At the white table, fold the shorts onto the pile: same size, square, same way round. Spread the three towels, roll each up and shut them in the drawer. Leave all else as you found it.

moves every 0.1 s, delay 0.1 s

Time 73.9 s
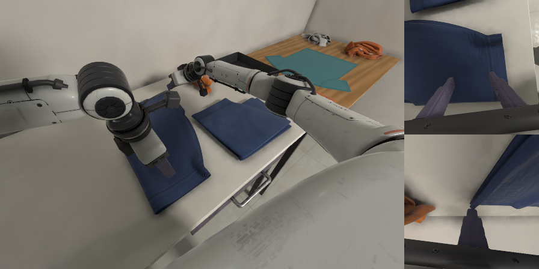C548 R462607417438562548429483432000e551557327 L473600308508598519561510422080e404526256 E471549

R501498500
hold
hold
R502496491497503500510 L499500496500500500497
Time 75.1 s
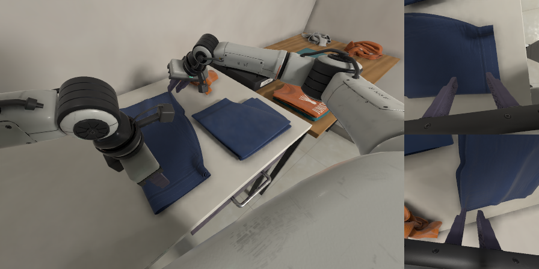C548 R471597392452577543414466463031e569547328 L471600299507598520561512422062e400525252 E471549

R512493461486513500507 L499502490500500501496
R512495461485512500500 L499502490
R512497461485512500504 L499502491500500500497
R511498461486512500500 L499502492
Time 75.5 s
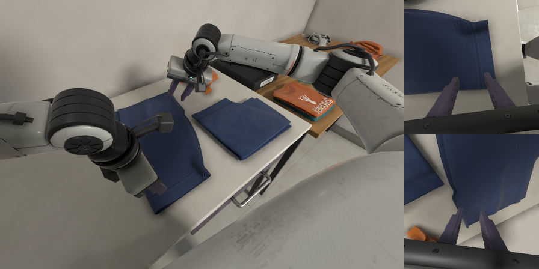C548 R476594375459584535409461487042e574544328 L470601295506598520561513421055e398525251 E471549

R511499460487513499500 L500502492
R512500460488514499500e505495499 L501503492
R512502460488514499500e505494499 L501503492500500500496
R513504460489514499500 L501503493
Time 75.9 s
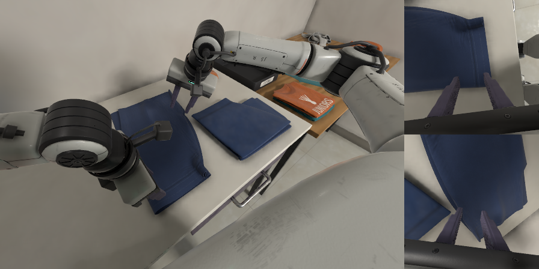C548 R482594356467591526409462516042e578542327 L470602291506598520561513421051e397525250 E471549

R513505459489515499500 L501503494
R513506459489515499500 L501503493
R512508459489515499500 L501503493500500500496
R513509459489514499500 L501503494
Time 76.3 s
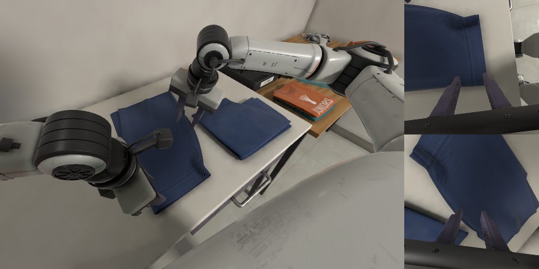C548 R487596340472594519414467538042e580542326 L471603288506598520561513421047e397526249 E471549

R513510459489514498500 L501504495
R513511459489515498500 L501504495
R513513458489515499500 L502504495500500500496
R514514458489515499500e508504497 L502504495
